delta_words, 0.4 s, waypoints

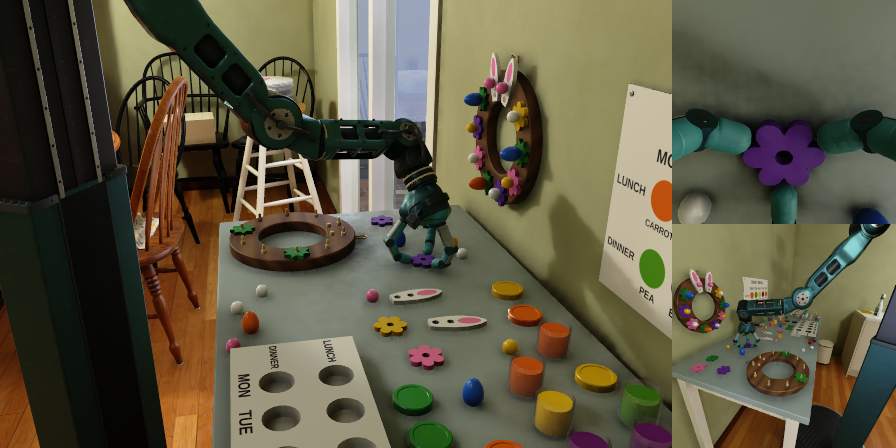R 161 520 1099, 0 100 0, -63 0 78, 48, tips 0 -32 137, 28 16 137, -28 16 137. Base. Camera 521, -1 37 93, 100 2 0

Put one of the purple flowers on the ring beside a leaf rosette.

R down 6 tipaway 0 close 1t500501500i499499500m501500500 B500500500
